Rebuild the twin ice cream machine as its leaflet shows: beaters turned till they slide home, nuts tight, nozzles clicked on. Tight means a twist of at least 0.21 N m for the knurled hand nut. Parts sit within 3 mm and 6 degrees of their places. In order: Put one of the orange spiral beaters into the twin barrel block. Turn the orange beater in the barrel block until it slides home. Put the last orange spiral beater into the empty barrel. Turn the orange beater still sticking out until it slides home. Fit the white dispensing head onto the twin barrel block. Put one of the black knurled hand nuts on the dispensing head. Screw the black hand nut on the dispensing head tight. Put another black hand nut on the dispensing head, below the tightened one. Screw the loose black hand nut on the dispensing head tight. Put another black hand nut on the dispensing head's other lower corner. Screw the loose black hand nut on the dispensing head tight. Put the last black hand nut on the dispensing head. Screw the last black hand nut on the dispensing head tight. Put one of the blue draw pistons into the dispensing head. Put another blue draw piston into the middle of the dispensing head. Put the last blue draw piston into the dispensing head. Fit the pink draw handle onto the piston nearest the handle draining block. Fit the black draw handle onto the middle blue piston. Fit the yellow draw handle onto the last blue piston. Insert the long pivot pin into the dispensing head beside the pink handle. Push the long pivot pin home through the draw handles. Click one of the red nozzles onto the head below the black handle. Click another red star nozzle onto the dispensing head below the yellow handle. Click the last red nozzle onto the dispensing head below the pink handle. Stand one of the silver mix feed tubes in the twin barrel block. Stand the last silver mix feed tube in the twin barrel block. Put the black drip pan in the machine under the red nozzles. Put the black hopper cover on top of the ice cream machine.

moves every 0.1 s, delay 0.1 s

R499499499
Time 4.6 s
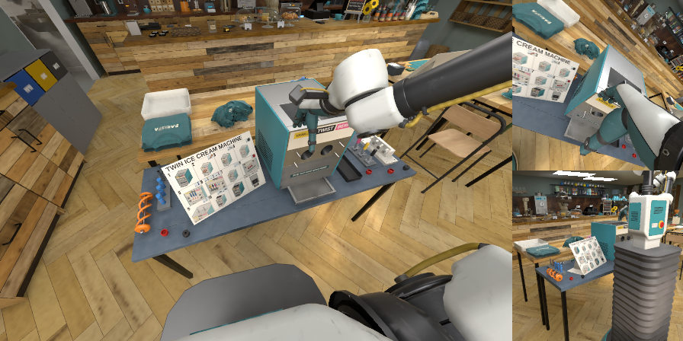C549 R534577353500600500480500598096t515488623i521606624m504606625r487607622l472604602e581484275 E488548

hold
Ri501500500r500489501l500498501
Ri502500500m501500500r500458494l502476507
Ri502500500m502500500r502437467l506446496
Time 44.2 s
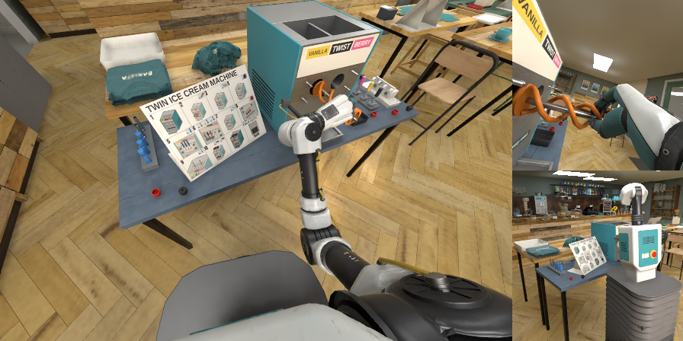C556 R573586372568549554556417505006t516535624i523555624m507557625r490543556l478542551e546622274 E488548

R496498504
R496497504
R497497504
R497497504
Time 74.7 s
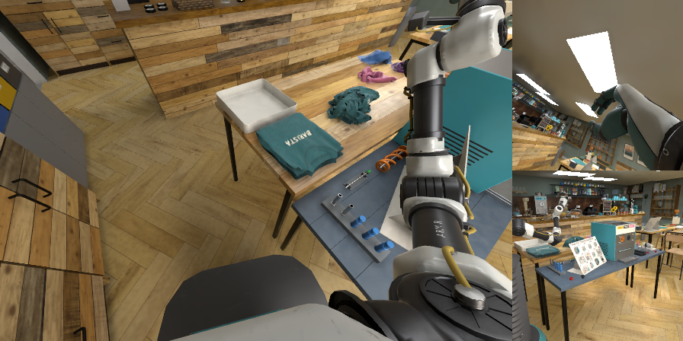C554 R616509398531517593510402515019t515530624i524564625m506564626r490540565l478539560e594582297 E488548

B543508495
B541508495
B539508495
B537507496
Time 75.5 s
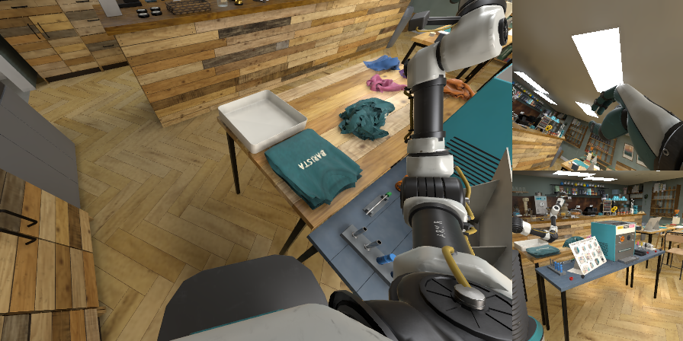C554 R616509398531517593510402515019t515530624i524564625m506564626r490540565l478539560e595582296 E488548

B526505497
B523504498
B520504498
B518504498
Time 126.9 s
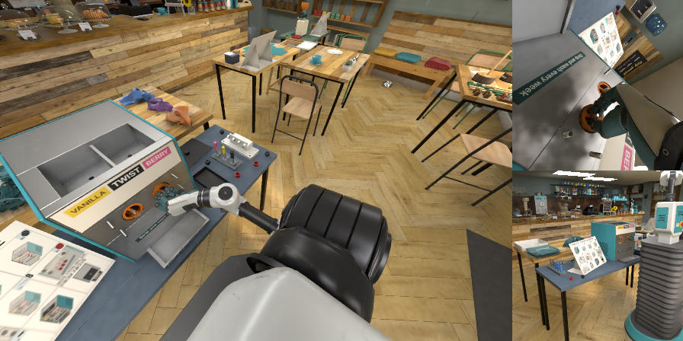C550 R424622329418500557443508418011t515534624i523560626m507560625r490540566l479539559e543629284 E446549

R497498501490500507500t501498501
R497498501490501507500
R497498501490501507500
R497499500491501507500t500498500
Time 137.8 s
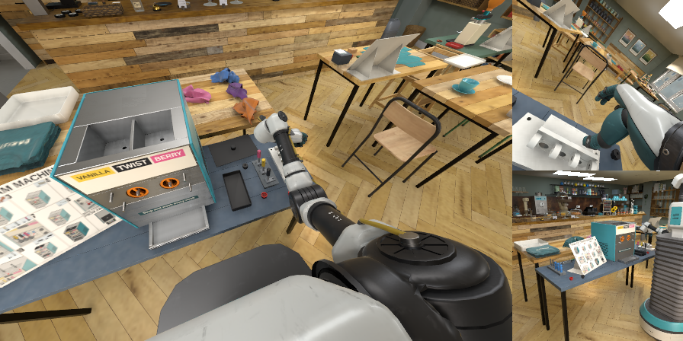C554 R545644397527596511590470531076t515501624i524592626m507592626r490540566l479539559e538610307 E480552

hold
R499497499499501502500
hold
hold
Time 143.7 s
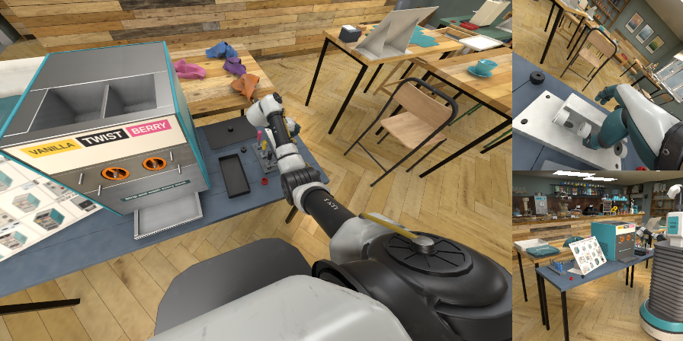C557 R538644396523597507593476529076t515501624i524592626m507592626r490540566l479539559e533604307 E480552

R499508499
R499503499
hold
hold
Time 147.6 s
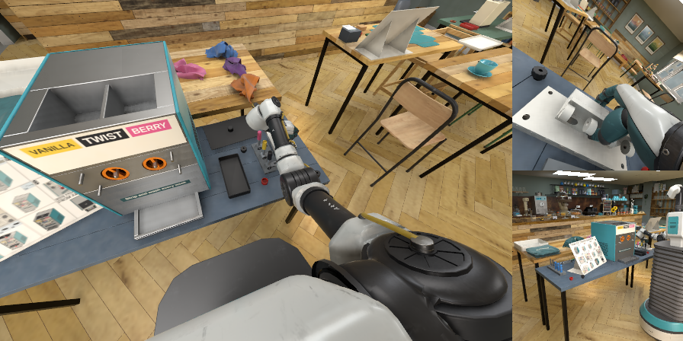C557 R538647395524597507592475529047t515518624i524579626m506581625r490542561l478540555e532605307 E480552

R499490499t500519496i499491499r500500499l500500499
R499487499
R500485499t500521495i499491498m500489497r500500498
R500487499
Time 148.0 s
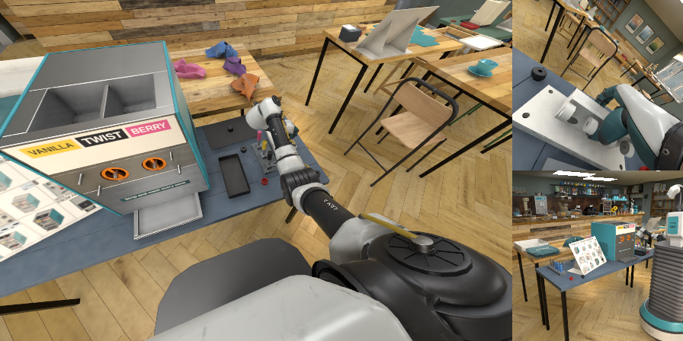C557 R537645395524597507592475529046t516519624i523579626m506581626r490542560l478540554e532605307 E480552

R499487499t500522495i499489498m500488497l500501499
R499489499
Rt501524494i499488498m500486496r499501499
hold
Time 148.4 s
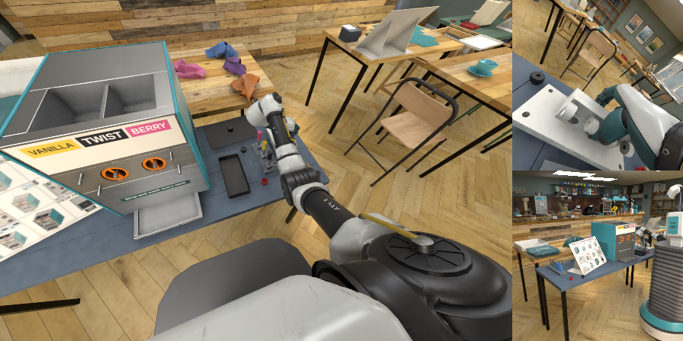C557 R537642395524597507592475529045t515519624i523579625m506581626r490542558l478541553e532604307 E480552

R499496499500500501500t501526494i499487498m500485496l501500499
hold
Rt501527493i499485498m500484496r500500499
Rt502528492m499483495l500501499
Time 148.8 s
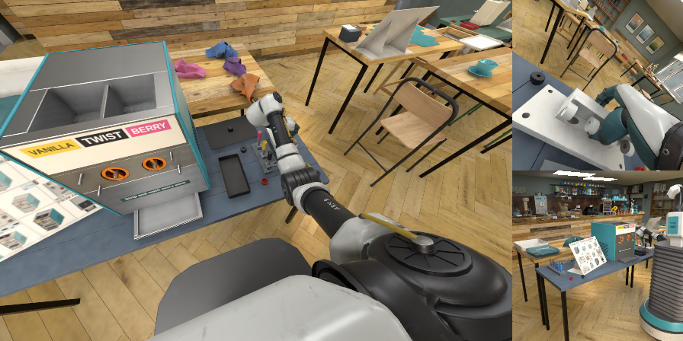C557 R537642395523597507593476529045t515520624i524579625m507581626r489543557l478541552e533604307 E480552

hold
hold
R500490498
R500484498
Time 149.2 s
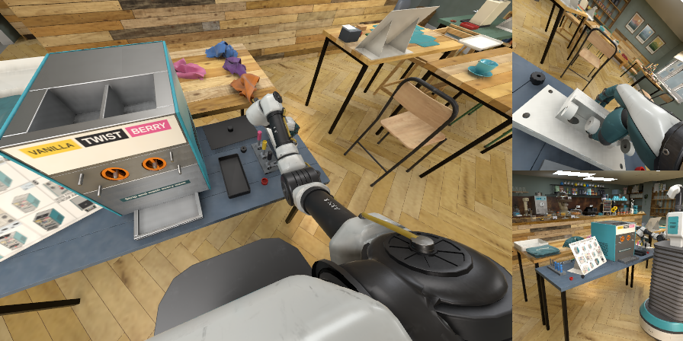C557 R537642395523597507593476529044t515521623i524579626m506581626r490543557l478542551e533604307 E480552

R500476499501499499500
R500473499503497497500
R501475497508492491500
R503480493514488484500
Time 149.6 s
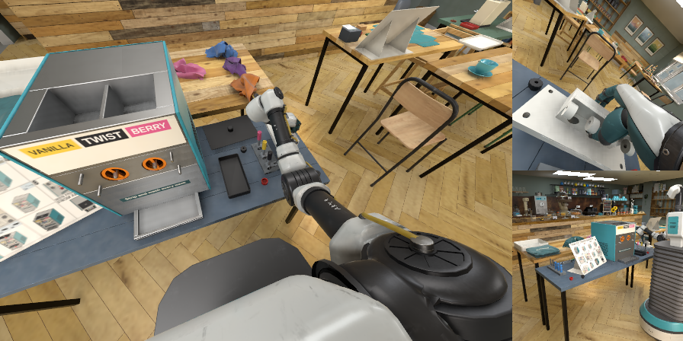C557 R538634396526596510591472531044t515521623i524579626m506581626r490543557l478542551e533607305 E480552

R504484490517484480500
R505483488518483479500
R505483487518483479500
R505483485518483478500
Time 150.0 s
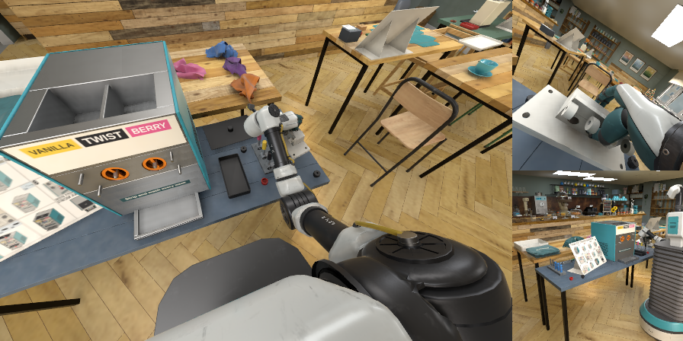C557 R541628393544581538572442539044t515521623i524579626m506581626r490543556l478542551e534620287 E480552

R504484484517483478500
R503484483516483478500
R502484483515482477500
R502484484514482477500
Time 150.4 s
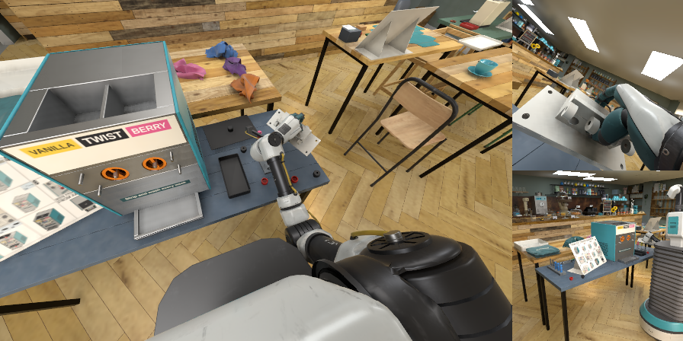C557 R543622389552555565541417537044t514520623i524578626m506581626r490543556l478542551e540628270 E480552

R501486484513482476500
R500487485512482476500
R498489485510481475500
R498488487509481475500
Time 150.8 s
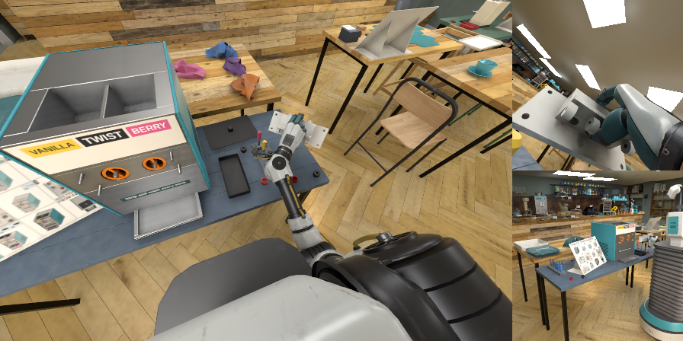C557 R543616384546525585503404527044t514520623i524578626m506580626r490543556l478542551e550630257 E480552

R498489488507481474500
R498489489506482474500
R497489490505483473500
R496489490504484472500
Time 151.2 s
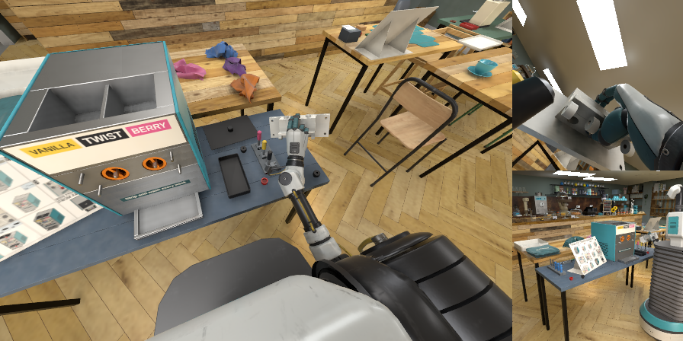C557 R541613380527504596463408515044t516520623i524578626m506580626r490543557l478542551e562628252 E480552

R495488491503485471500
R494488492503485471500t500527493m500483494r500501499
R493488493503486471500
R492490494503486470500t498526494i498484497m500485495
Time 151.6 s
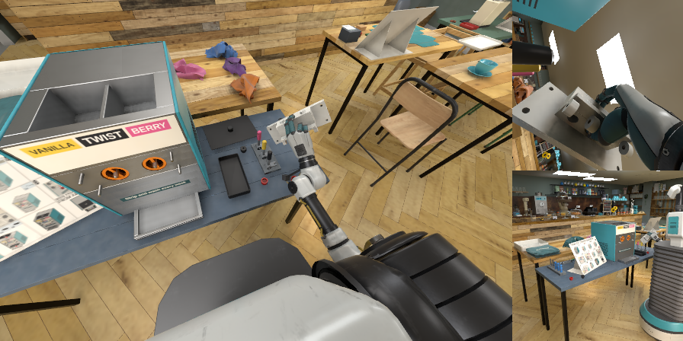C557 R538609377506495600429429501042t518521623i524579626m506579625r490543556l478542551e575623252 E480552

R491490495503487470500
R490491495503487470500
R488492495504487470500t496524494
R487492496504486470500
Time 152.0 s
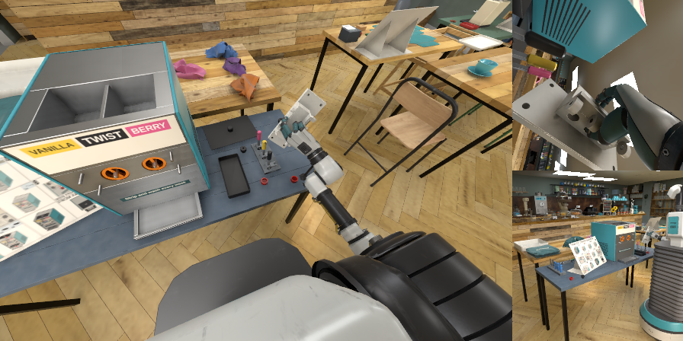C557 R534607375486495599408463485042t518522623i524579626m506579625r490543556l478542551e588615257 E480552

R487493496504486470500
R487494496504487470500
R487495495505487470500t495523495
R488494494505488470500
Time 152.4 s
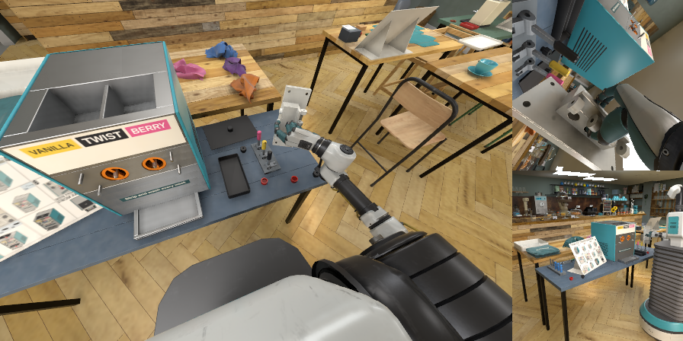C557 R528606374467500595405503468041t518523623i524579626m506579625r490543556l478542551e597605266 E480552

R489495493505488469500
R491496492505489470500t493522495i499482497m500484495
R493496491505490470500
R494496490506491469500
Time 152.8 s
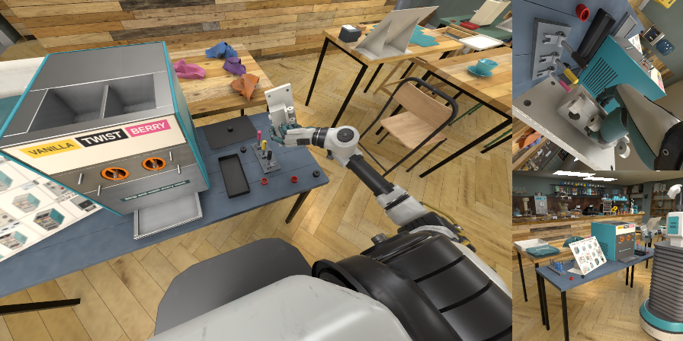C557 R524607371455510589421542455041t517523623i524580626m507580625r490543556l478542551e603595274 E480552

R496495489507492469500
R497495487507492469500
R499495486508494469500
R501495484509495469500
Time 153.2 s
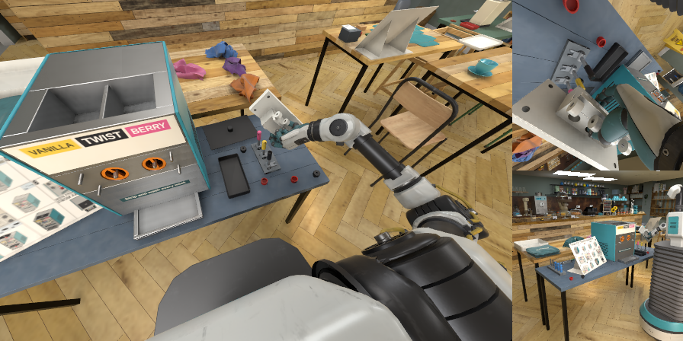C557 R523607367453523585452574453042t515524623i525580626m507581625r490543556l478542551e604589281 E480552

R503494483510496469500
R505493482510497470500
R505492483510499474500t499520495m499482494
R505492485509500478500
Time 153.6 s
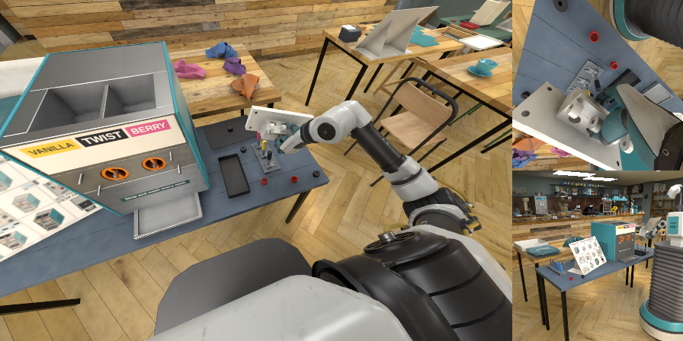C557 R525606361460530586489592463042t513524623i525580626m507582625r490544556l478542551e602590284 E480552

R503493488507500483500
R502494492505500489500
R500495495503500494500t502520496m500481495
hold
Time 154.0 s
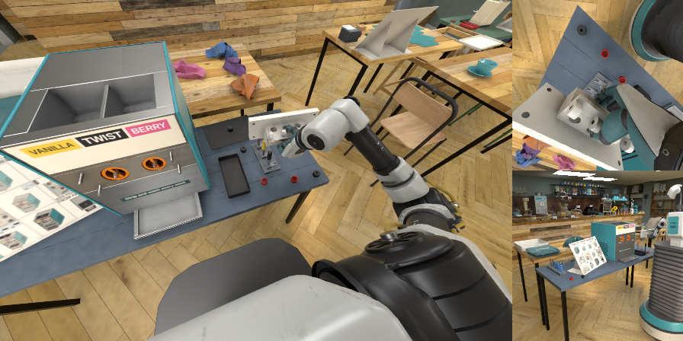C557 R527604357466530589509595471042t512524623i525580626m507582625r490544556l478542551e599593285 E480552

R499497498
hold
R499497498501500500500
Rt503520495i497481496
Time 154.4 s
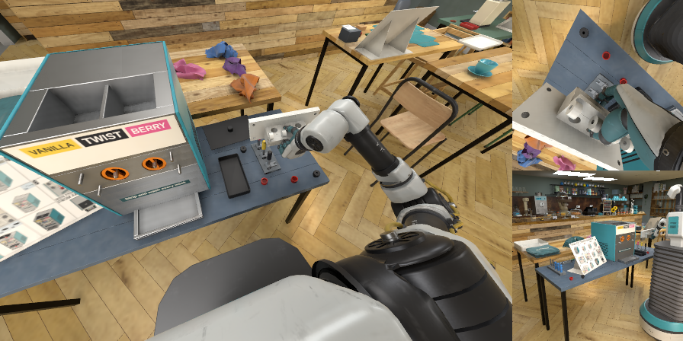C557 R527604357467530589510595472042t513524623i525580626m507582625r490544556l478542551e599593285 E480552

hold
B496500500
B484500500
B468500500
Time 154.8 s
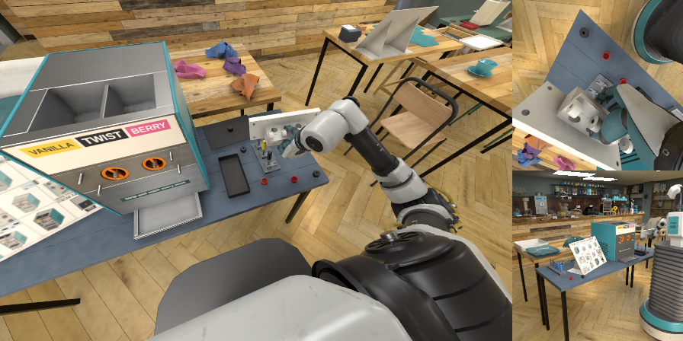C557 R528604356467530589510595471042t514524623i525580626m507582625r490544556l478542551e600593282 E480552

B456500500
Rt503519495 B449500500
B451500500
B460500500
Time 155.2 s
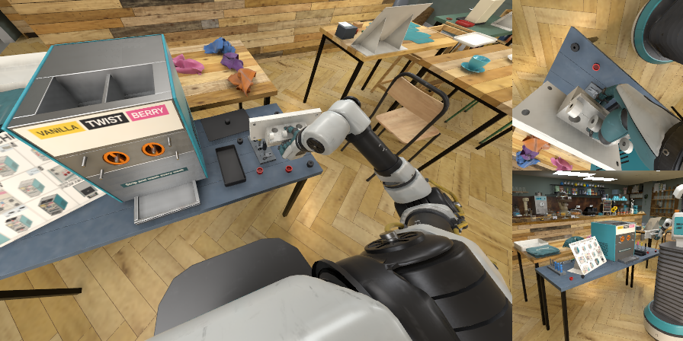C557 R528603356467530589510595472042t515524623i525581626m507582625r490544556l478542551e600592283 E480552

B476500500
B491501500
B500506500
R497498503501500500500 B502515500
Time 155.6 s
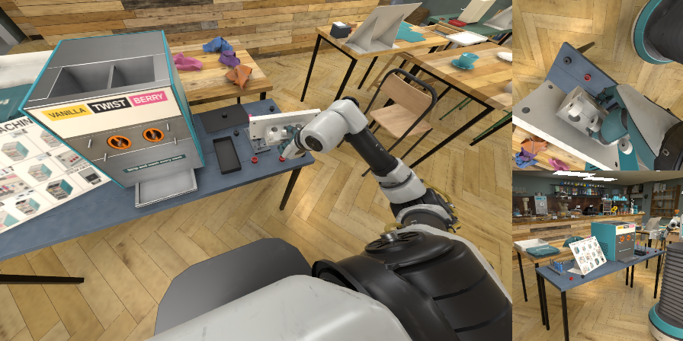C556 R527604358466530589510595472042t515524623i525581625m507582625r490544556l478542551e597594286 E480552

B501524500
R496494494 B500533500
B500541500
B500548500
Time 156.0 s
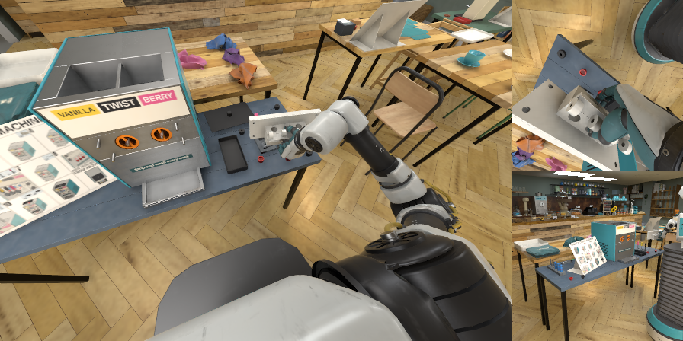C557 R526604356466529589510596472042t516524623i525581625m507582625r490544556l478542551e595593284 E480552

B500554499
B500559499
B500563500
B500568500
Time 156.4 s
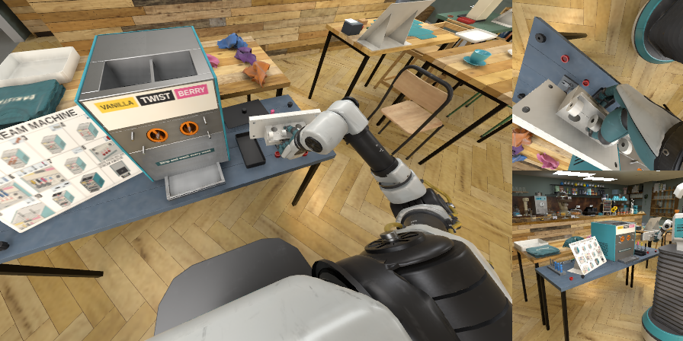C557 R527604357466529589510596472042t516524623i525581625m507582625r490544556l478542551e595593283 E480552

B500570500
B500570499
B500570499
Rt502519496i497480496m499481494 B500570500
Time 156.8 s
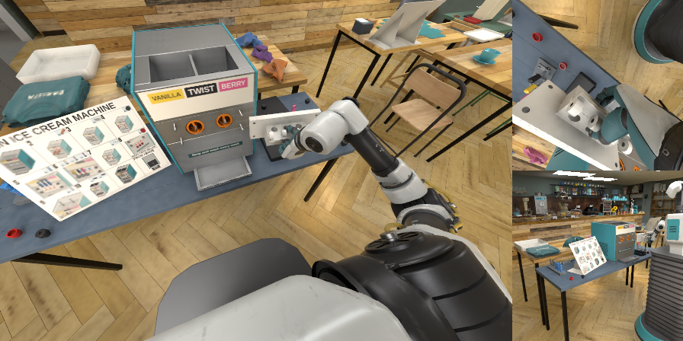C557 R527604357466529589510596472042t515524623i525581625m507582625r490544556l478542551e596593284 E480552

B500568500
B500564499
B500558499
B500553500
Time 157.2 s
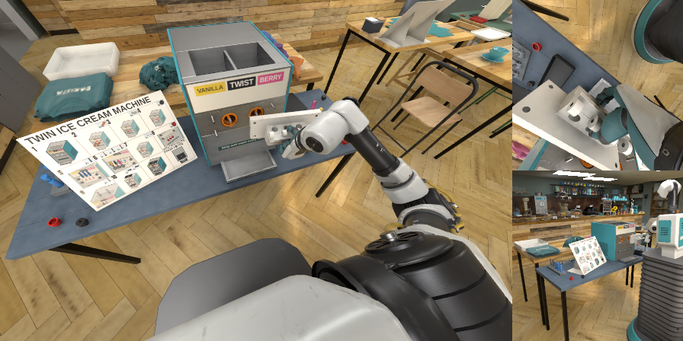C557 R528604357467529590510596472042t515524623i524580625m507581625r490544556l478542551e597592284 E480552

B500547500
B500539500
B500532500
B500522500
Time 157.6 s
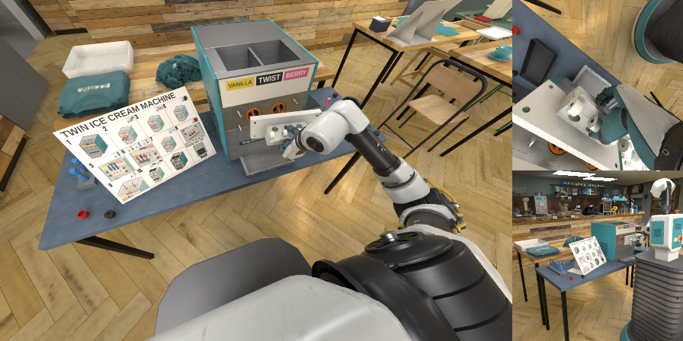C557 R528604357467530590510596472042t515524623i524580625m507581625r490544556l478542551e599592284 E480552

B500514500
hold
hold
B500500500
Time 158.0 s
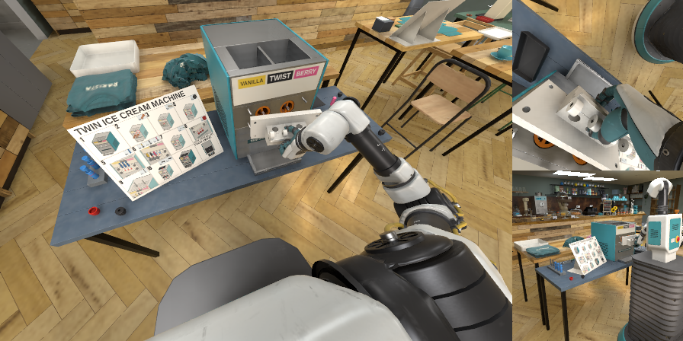C557 R528604357467530590510596472042t515524623i524580625m507581625r490544556l478542551e601592285 E480552

hold
hold
hold
hold
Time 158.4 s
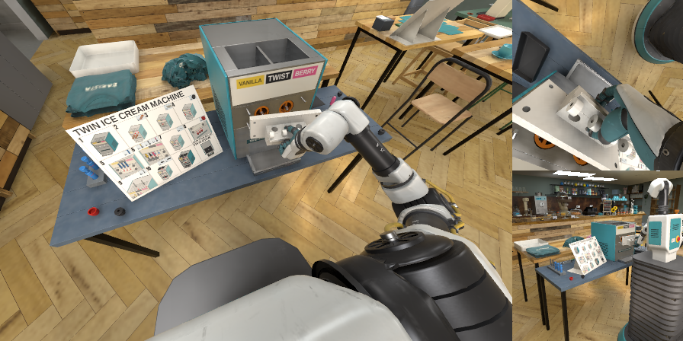C557 R527604357466529589510596472042t516524623i524580625m507581625r490544556l478542551e599593285 E480552

hold
R499497502500498500500
R498495506500495500500
R496494511499491500500
